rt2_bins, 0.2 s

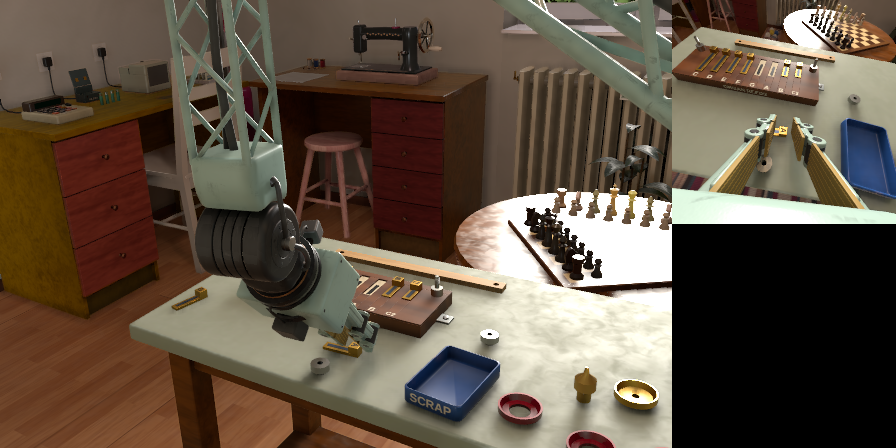R 609 -362 798, 5 -69 -72, -100 -7 0, 32. Base. Camera 147 381 1326, 51 -78 -37, -85 -53 -4

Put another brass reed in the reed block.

0 128 128 127 128 128 128 243 128 128 128
